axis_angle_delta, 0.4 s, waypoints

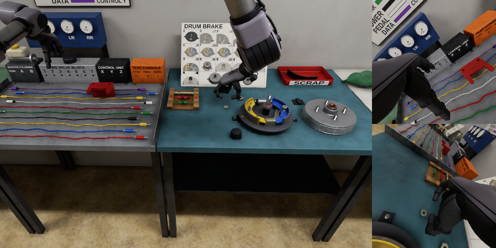R 324 -370 49, 1 0 -100, 26 97 1, 19, tips 16 23 109, 23 70 109, 5 43 74, -11 40 66, -27 38 60. L 335 328 221, 0 0 -100, -100 0 0, 96, tips 15 12 123, 26 -105 124, 5 -106 125, -16 -106 122, -40 -102 103. Base. Camera -586 -227 635, 78 3 -63, 3 -100 -1

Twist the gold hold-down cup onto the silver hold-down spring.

right position: 0.0 0.0 -0.2; rotation: -0.16 0.49 0.86 1.5; gripper: 1.7; thumb: 0.0 0.2 -0.1; index: 0.0 -0.3 0.0; middle: 0.0 0.1 -0.1; ring: 0.0 0.0 -0.1; little: 0.0 0.0 -0.1
left position: -0.1 0.0 0.0; rotation: -0.93 0.31 -0.20 0.1
base: 0.0 0.0 0.0
